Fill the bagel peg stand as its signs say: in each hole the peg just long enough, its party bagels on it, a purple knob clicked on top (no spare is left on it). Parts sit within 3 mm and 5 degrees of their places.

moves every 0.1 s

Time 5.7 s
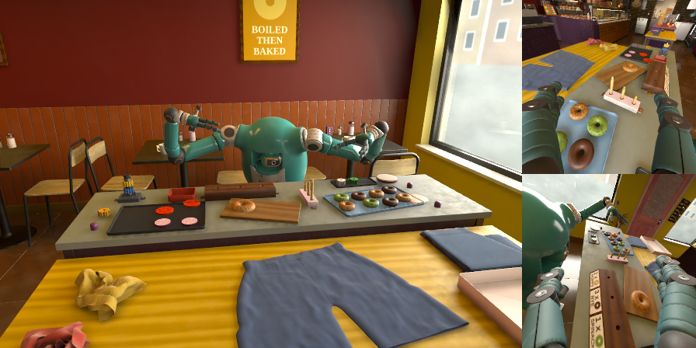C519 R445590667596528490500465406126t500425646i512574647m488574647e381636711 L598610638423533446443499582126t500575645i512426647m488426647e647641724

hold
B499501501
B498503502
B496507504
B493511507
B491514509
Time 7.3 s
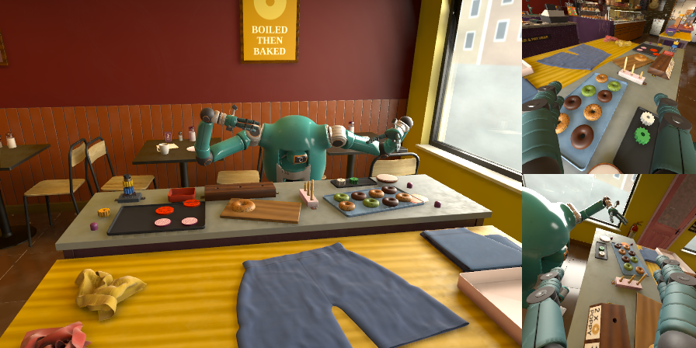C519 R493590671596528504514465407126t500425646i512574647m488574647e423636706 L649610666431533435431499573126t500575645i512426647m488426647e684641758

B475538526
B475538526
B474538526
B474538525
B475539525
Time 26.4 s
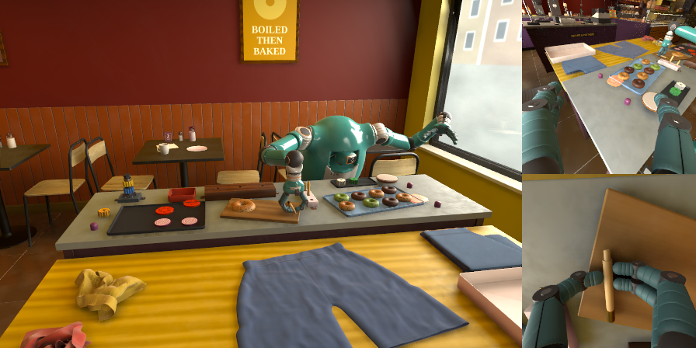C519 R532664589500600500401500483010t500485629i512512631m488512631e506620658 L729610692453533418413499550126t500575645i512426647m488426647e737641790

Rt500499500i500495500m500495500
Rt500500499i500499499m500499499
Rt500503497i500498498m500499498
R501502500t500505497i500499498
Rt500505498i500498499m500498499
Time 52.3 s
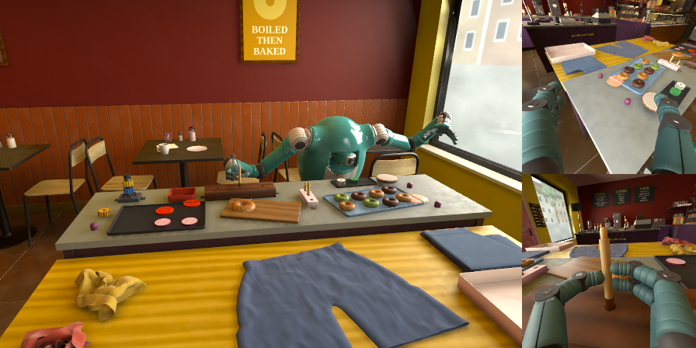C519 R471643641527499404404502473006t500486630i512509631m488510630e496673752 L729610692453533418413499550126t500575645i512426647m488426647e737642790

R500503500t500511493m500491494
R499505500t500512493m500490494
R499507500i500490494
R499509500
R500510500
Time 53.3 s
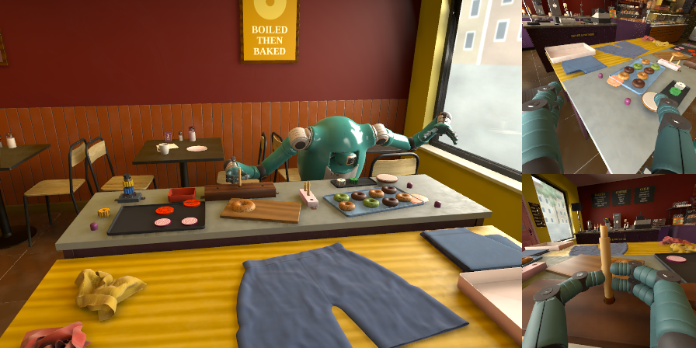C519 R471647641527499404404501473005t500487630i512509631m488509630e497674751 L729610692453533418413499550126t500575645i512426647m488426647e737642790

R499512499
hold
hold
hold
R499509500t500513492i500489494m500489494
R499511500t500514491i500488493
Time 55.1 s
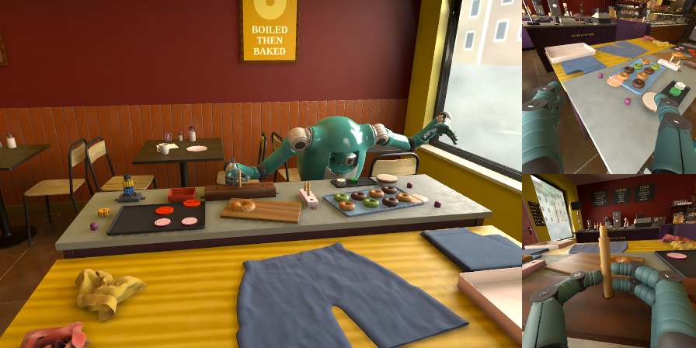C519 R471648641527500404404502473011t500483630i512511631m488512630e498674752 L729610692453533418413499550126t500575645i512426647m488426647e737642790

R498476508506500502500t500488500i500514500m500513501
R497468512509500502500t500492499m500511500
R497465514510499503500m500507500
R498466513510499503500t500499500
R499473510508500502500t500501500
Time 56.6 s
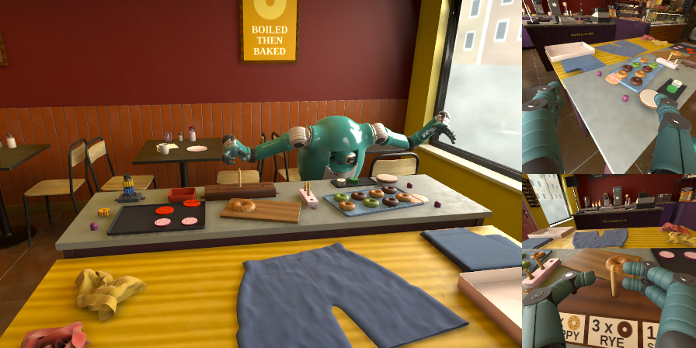C519 R469627656527521406404502473034t500474629i512525631m488525630e484651769 L730610699453533418413499550126t500575645i512426647m488426647e738642798

B446515499
B442515499
B443515499
B448514500
B456513500
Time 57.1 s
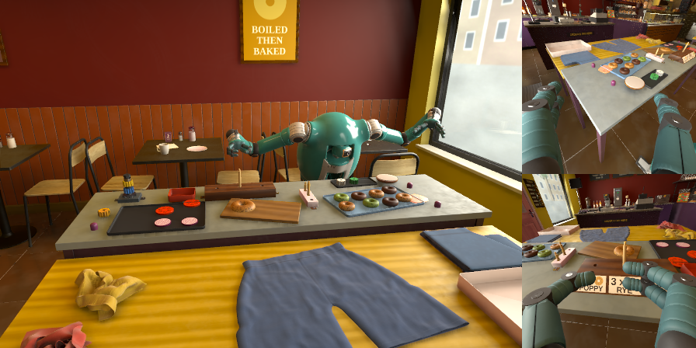C519 R472627689526521406404502474034t500474629i512525631m488525630e487651800 L732609731453533418413499550126t500575645i512426647m488426647e740642828

B467510499
B481505499
hold
hold
hold
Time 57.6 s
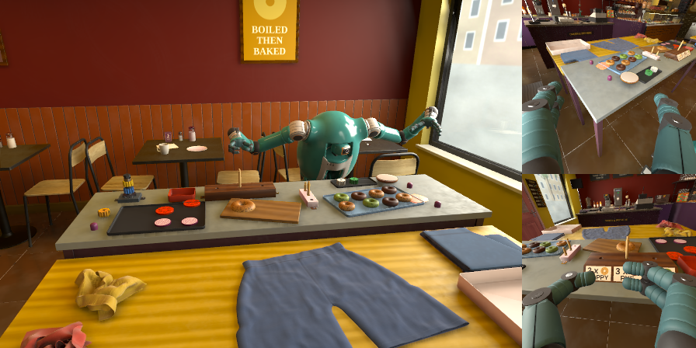C519 R472627699526521406403502474034t500474629i512525631m488525630e488651810 L733609740453533418413499550126t500575645i512426647m488426647e741642838

hold
hold
hold
hold
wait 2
Rt500499501i500501501m500501501
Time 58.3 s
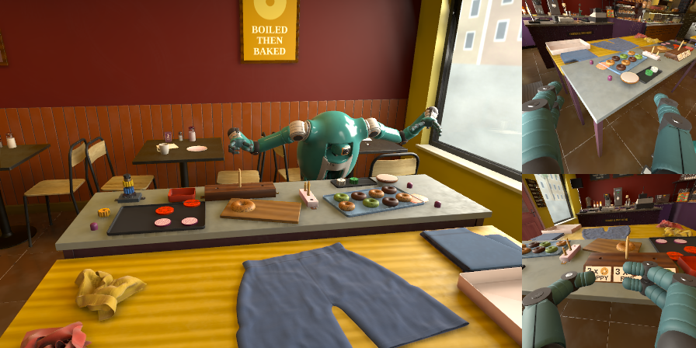C519 R472627698526521406404502474034t500474629i512525631m488525630e488651810 L733610740453533418413499550126t500575645i512426647m488426647e741642838

Rt500491509i500509509m500509509
Rt500475516i500526516m500526516
Rt500460515i500539514m500539514
Rt500463507i500533507m500534507
Rm500519501
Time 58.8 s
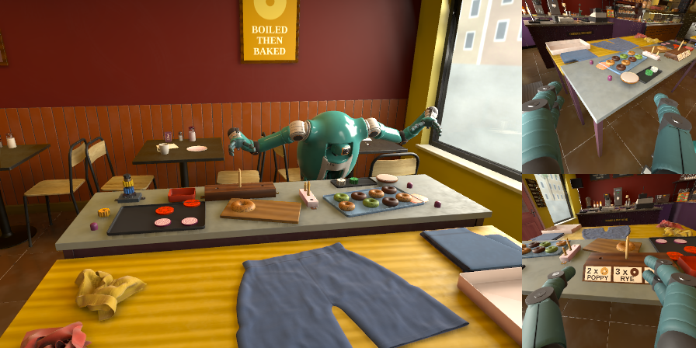C519 R472627698526521406404502474111t500435647i512563648m488563648e488651810 L733610740453533418413499550126t500575645i512426647m488426647e741642838

Rt500490498i500511499m500511499
Rt500496499i500506499
hold
R502498498t500507500i500493500m500493500
R507494494500500501500t500512500i500488500m500488500
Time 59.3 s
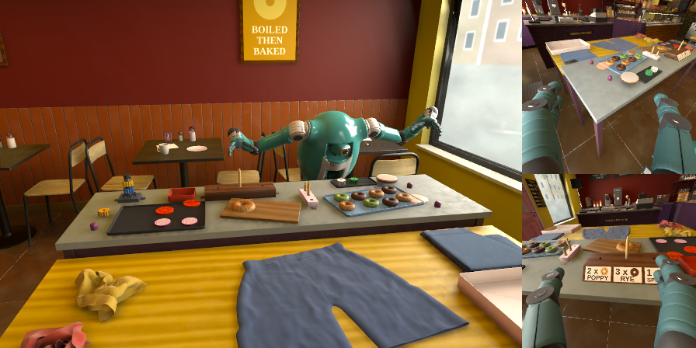C519 R473626698526521406404502474126t500427646i512572647m488572647e487651810 L733610740453533418413499550126t500575645i512426647m488426647e741642838

R513491489500499503500t500511499m500489499
R519491484500498504500t500508499i500490499m500490499
R523493481500498504500t500507500i500490500m500489500
R525495480500499505500t500506500i500489499m500488500
R525497480500499505500t500506500i500489500m500487500
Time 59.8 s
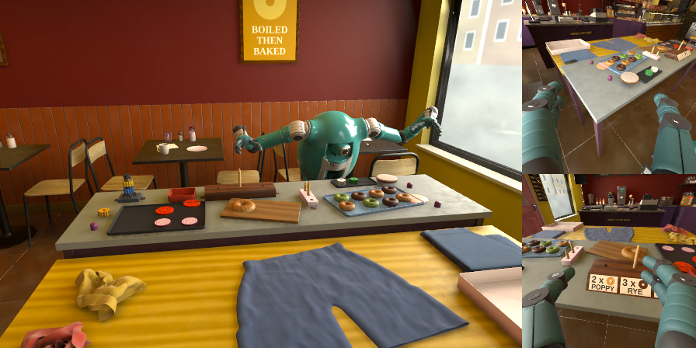C519 R483622689527523406404495472094t500442646i512554647m488553647e484646806 L733610740453533418413499550126t500575645i512426647m488426647e741642838

R524500480500498505500t500506500i500489500m500488500
R524501480500498505500t500507500i500488500m500488500
R524502480500499504500t500508500i500488500m500488500
R525503480499499504500t500509500i500488500m500488500
R525504480499499505500t500509500i500488500m500488500
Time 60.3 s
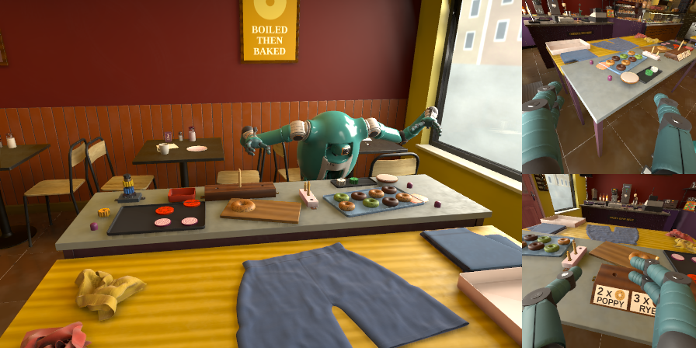C519 R496623678527525407406487469065t500453646i512536647m488535647e480641799 L733610740453533418413499550126t500575645i512426647m488426647e741642838

R524504480500499505500t500509500i500488500m500488500
R524504480500498505500t500511500i500489500m500495500
R524505480500498505500t500512500i500495500m500495500
R524505480499499504500t500512500i500496500m500497500
R524504480499499504500t500503500m500499500
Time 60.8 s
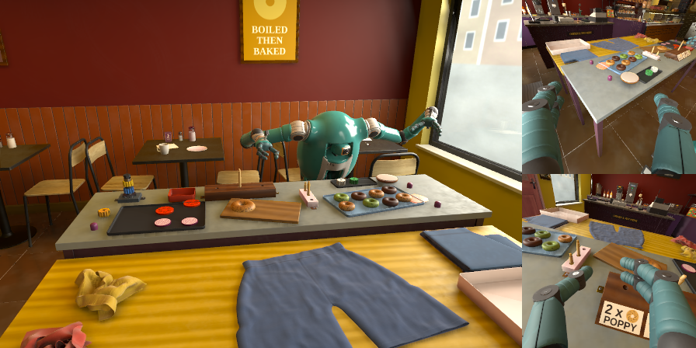C519 R508625668527527408408479467039t500468646i512524647m488524647e476635788 L733610740453533418413499550126t500575645i512426647m488426647e741642838

R524504480500499505500t500508498i500492498m500492498
R524504480500499505500t500506500i500499500m500499500
R524505480499499505500t500508498i500495499m500495499
R523505480499499505500t500500501i500503501m500502501
R523505480500499505500t500500501
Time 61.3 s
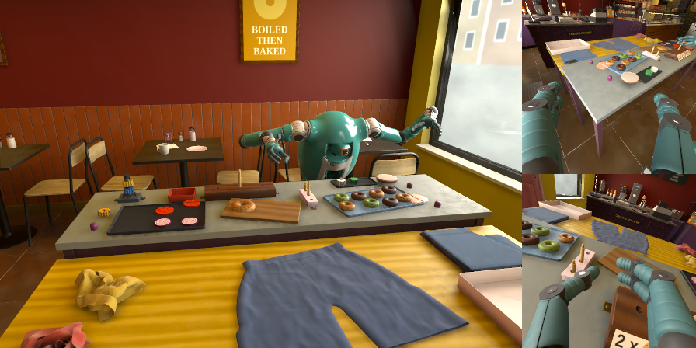C519 R522628656527528408412469465024t500478645i512519646m488519646e475631774 L733610740453533418413499550126t500575645i512426647m488426647e741642838

R523505480500499504500t500499501
R523506480499499504500
R523506480499499505500m500501500
R523507480499499505500
R523508480499499505500
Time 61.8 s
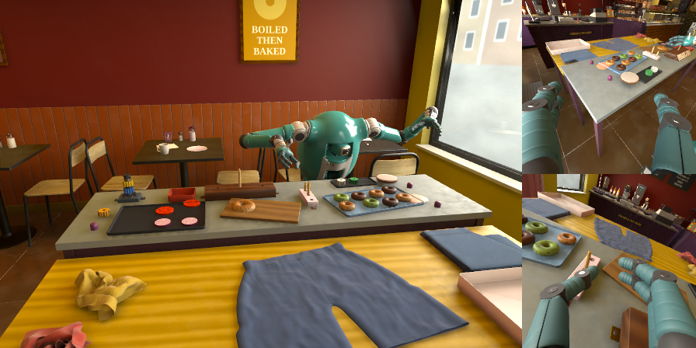C519 R534630646526529408415462464028t500477646i512522647m488522647e477626758 L733610740453533418413499550126t500575645i512426647m488426647e741642838

R523509481500499504500
R522510481500499504500
R521512481499499504500
R519513483499499504500
R515513487500499503500
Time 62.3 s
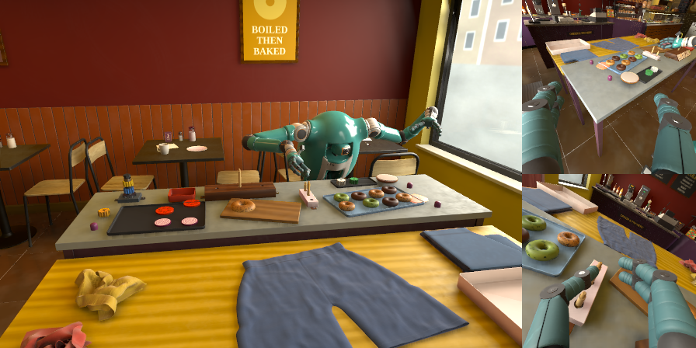C519 R547637634526530408419455462028t500477646i512522647m488522647e482626743 L733610740453533418413499550126t500575645i512426647m488426647e741642838

R510510491500500502500
R505505496
hold
hold
hold
hold
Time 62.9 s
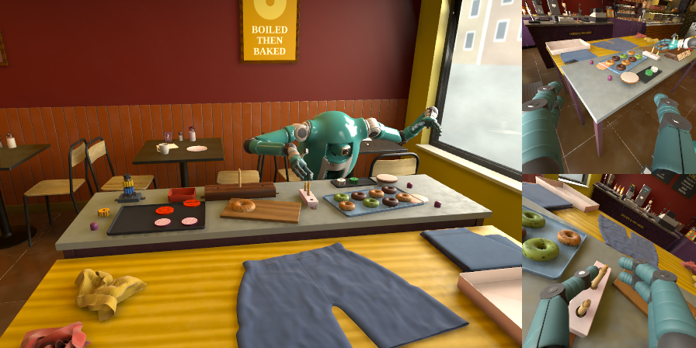C519 R550639632526530408420453462028t500477646i512522647m488522647e484629739 L733610740453533418413499550126t500575645i512426647m488426647e741642838

R503503493
R506507487t500504500i500497500m500497500
R506511488t500504499i500497499
R503513494t500503500i500497500m500497500
R501509498t500503499i500497499
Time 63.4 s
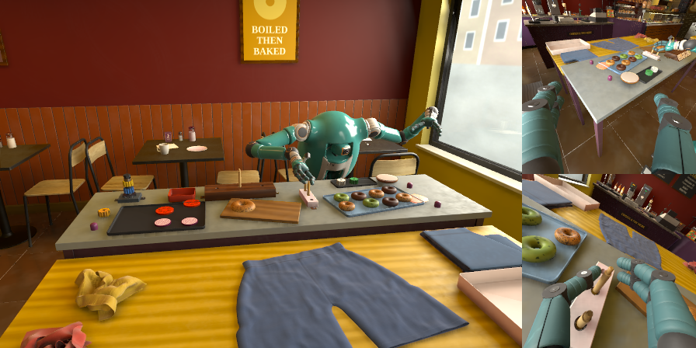C519 R552644627526530408420453462022t500480645i512519646m488519647e487634736 L733610740453533418413499550126t500575645i512426647m488426647e741642838

Rt500499500i500501500
Rt500499500i500500501
Rt500503500i500497500m500496500
Ri500495500m500495500
Rt500504500i500495500m500495500
Rt500504500i500495500m500495500
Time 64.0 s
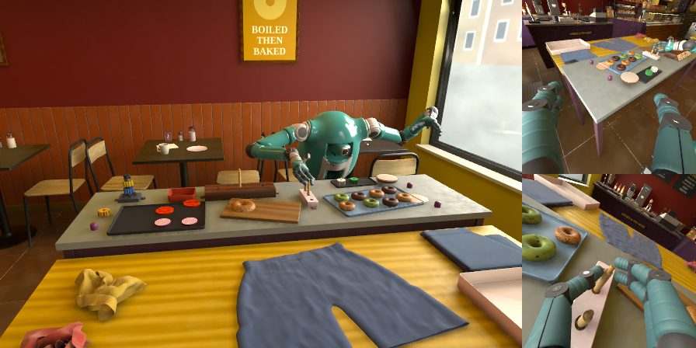C519 R552644627526530408420453462014t500484645i512515647m488514647e487635736 L733610740453533418413499550126t500575645i512426647m488426647e741642838

Rt500504500i500495500m500495500
Rt500504500i500495500m500495500
Rt500499500i500500499m500495500
Ri500500499m500495500
Rt500502499i500497499m500499499
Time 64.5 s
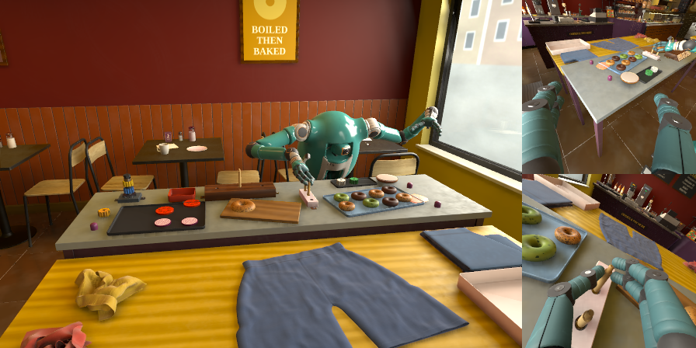C519 R552644627526530408420453462009t500485646i512513647m488509647e487635736 L733610740453533418413499550126t500575645i512426647m488426647e741642838

Rt500507498i500495499m500498499
Rt500509497i500494498m500497498
Rt500507498i500494498
Rm500496498
hold
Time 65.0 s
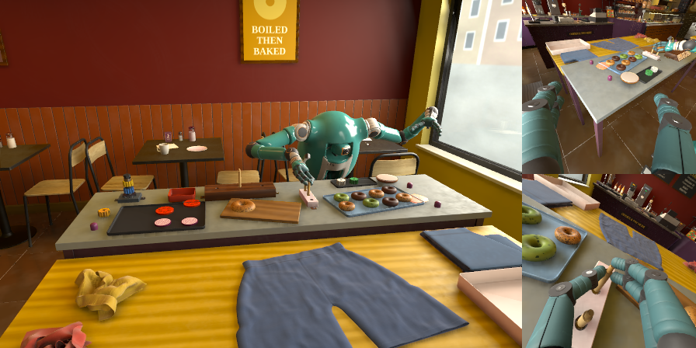C519 R552644627526530408420453462006t500487645i512512647m488509647e487635736 L733610740453533418413499550126t500575645i512426647m488426647e741642838

hold
R500492500i500494498
R500483500
R500475500
R497473501
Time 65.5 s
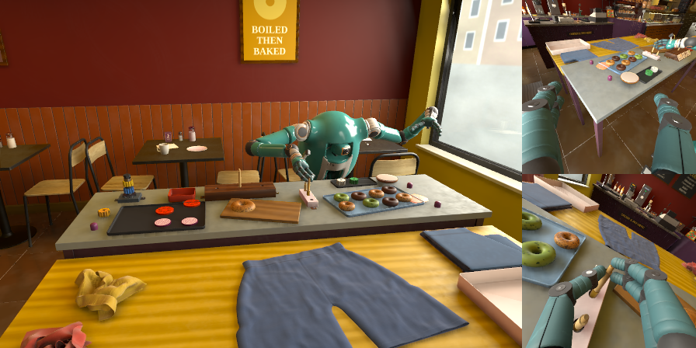C519 R552638627526530408420453462006t500487645i512511647m488509646e486630735 L733610740453533418413499550126t500575645i512426647m488426647e741642838

R488475505500501500500
R477480509500502500500
R468487513500503500500e487482525
R462492516500504500500e487497530
R456497517500504500500e486507536
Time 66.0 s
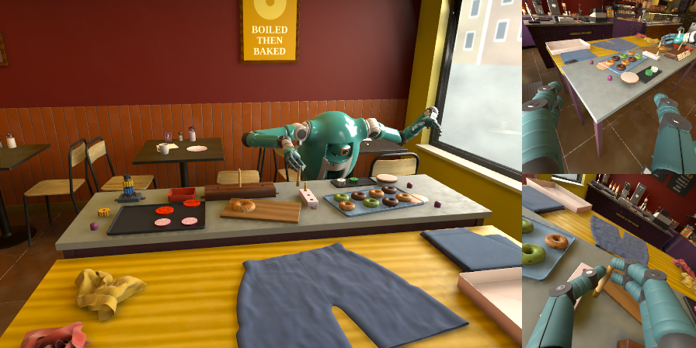C519 R539629633521530407418453466005t500487645i512511647m488509646e480621745 L733610740452533418413499550126t500575645i512426647m488426647e741642838

R452500517500505500500
R450501518500505500500
R450502518499505500500t500507497i500494498
R454503517499505500500t500506497i500495498
R460504515500505500500
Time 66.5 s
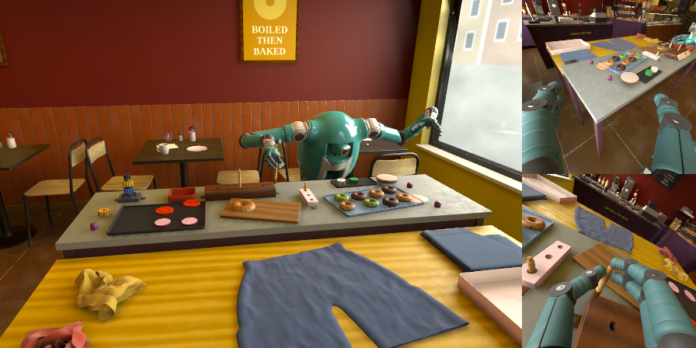C519 R512630643513530406416453473005t500487645i512511646m488509646e476628764 L733610740452533418413499550126t500575645i512426647m488426647e741642838

R470504510t500506498
R481504506500502500500
R490502503
R497501501
hold
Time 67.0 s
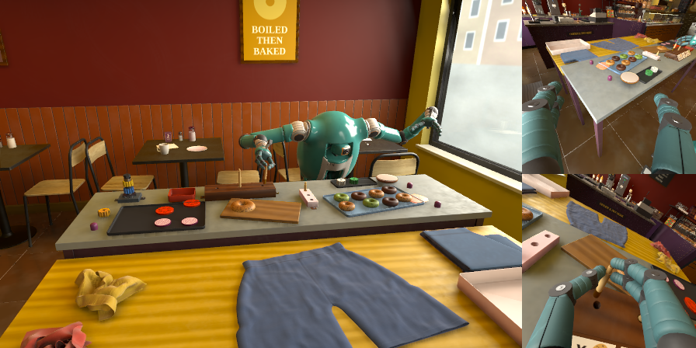C519 R502631646510530405415453476005t500487645i512510646m488509646e475630770 L733610740453533418413499550126t500575645i512426647m488426647e741642838

hold
hold
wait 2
R497501501501500499500
R493501503502500497500e499494504
R490502504503500494500e499493505
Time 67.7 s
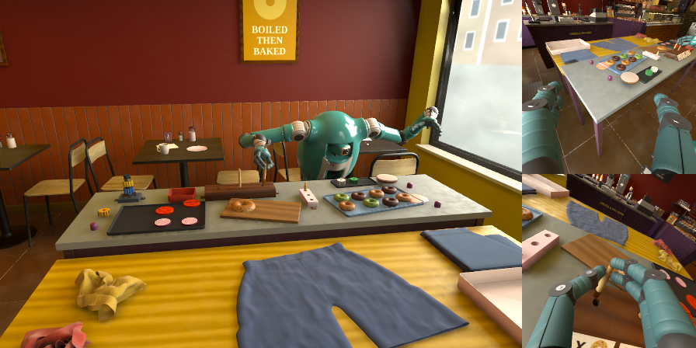C519 R500632647511532406413456475005t500487645i512510646m488509646e475629771 L733609740452533418413499550126t500575645i512426647m488426647e741642838

R490504504503500494500e499494505
R492506503502500495500
R495506501
R498504500501500499500
hold
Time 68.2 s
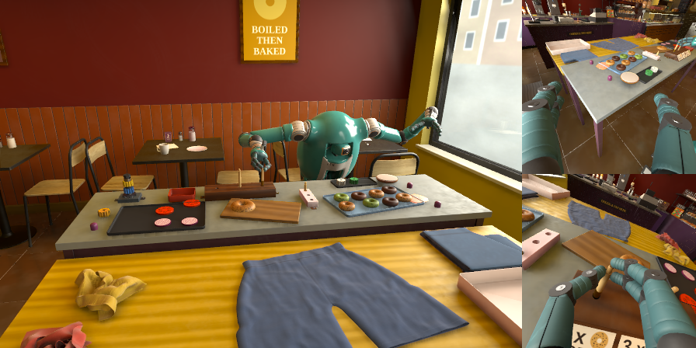C519 R498634648513534407411463474005t500487645i512510646m488509646e474628773 L733610740453533418413499550126t500575645i512426647m488426647e741642838

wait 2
R500501500t500507497i500494498
R500503500m500495498
R500504500
R500505500
R500506500
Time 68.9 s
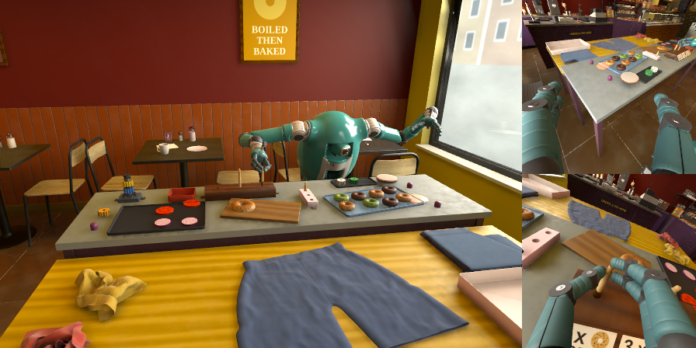C519 R498635648513534407411462474005t500487645i512510647m488509646e474629773 L733610740453533418413499550126t500575645i512426647m488426647e741642838

R499507500t500507497i500493497
R499508500t500508497i500492497m500494498
R499499500t500509496i500491496m500493497
hold
hold
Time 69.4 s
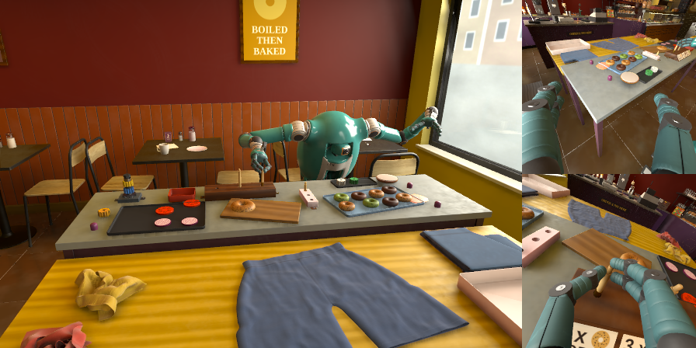C519 R498636648513534407411463474004t500488645i512510646m488508646e475629774 L733610740453533418413499550126t500575645i512426647m488426647e741642838

Ri500492497
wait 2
Rt500505499i500496499m500497499
Rt500501500i500501500m500500501
Rt500499500i500501500m500502500
Rt500498499i500503499m500503499
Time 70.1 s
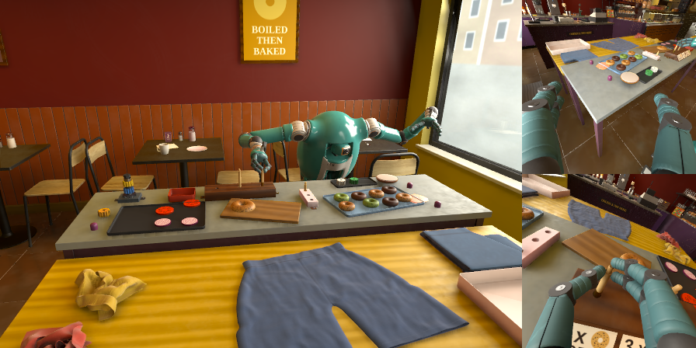C519 R498636648513534407411463474007t500486646i512511646m488510647e475629773 L733610740453533418413499550126t500575645i512426647m488426647e741642838

Rt500496499i500504499m500504499
Rt500492500i500508500m500509500
Rt500494501
Ri500505501
Rt500499500m500503500
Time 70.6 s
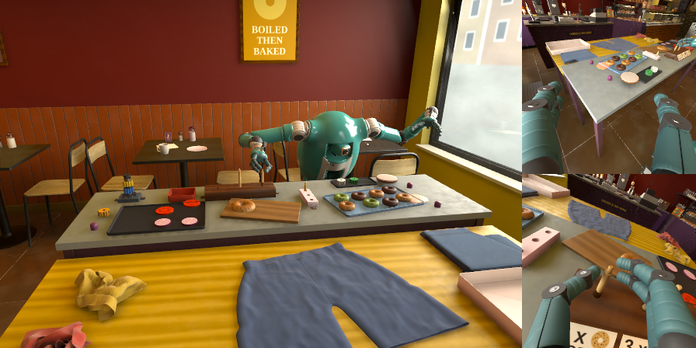C519 R498636648513534407411463474023t500479646i512519647m488519646e475629773 L733610740453533418413499550126t500575645i512426647m488426647e741642838

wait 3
R500499500500500499500
R499497500501500497500
R499494500502500494500
R499491500503500491500
R499489499503500488500
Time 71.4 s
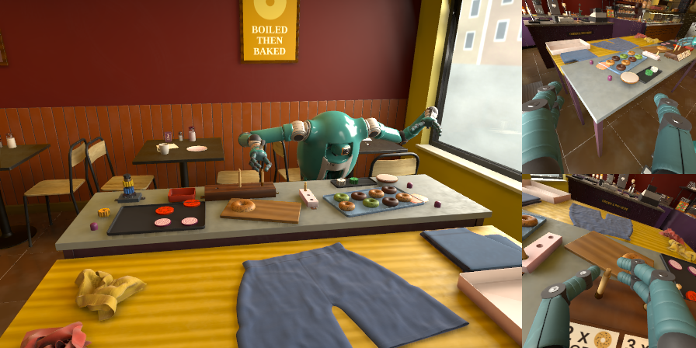C519 R497634648515535408409469473023t500479645i512519647m488520646e474628773 L733610740453533418413499550126t500575645i512426647m488426647e741642838

R497487499504500486500
R495488498504500486500
R491491497504500488500
R489494497503500490500
R490497497502500493500
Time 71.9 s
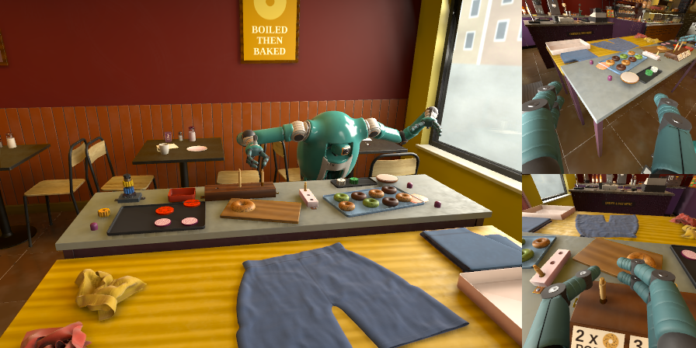C519 R494628647524537410404495472023t500479645i512519647m488520646e475627770 L733610740453533418413499550126t500575645i512426647m488426647e741642838

R493499498501500496500
hold
hold
hold
hold
hold
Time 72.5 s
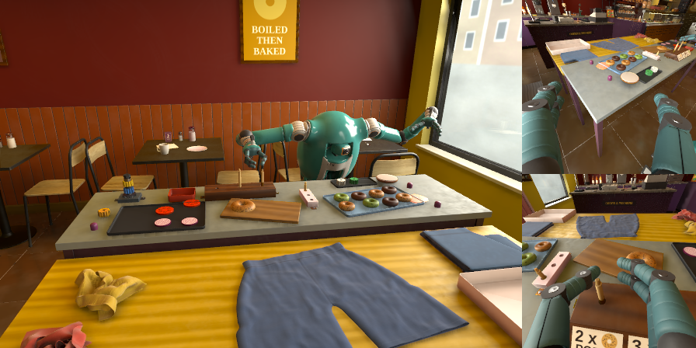C519 R492628646526537411404499472023t500479645i512519647m488520646e475628769 L733610740453533418413499550126t500575645i512426647m488426647e741642838

R500505499
R500510498
R499511498
R499510499
R500508500
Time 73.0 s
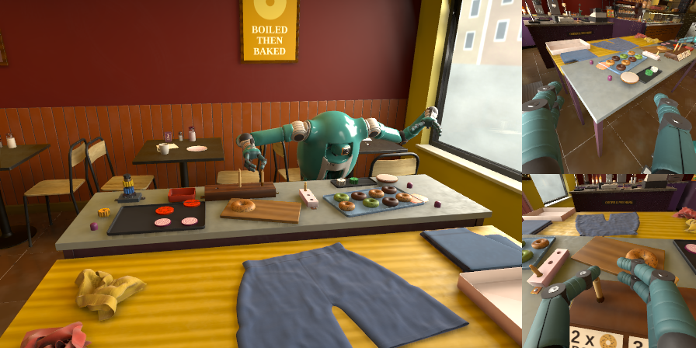C519 R492633646526536410404499472023t500479645i512519647m488520646e475629770 L733610740453533418413499550126t500575645i512426647m488426647e741642838

R500508501
R499511501
R498514500
R498516500
R499516500
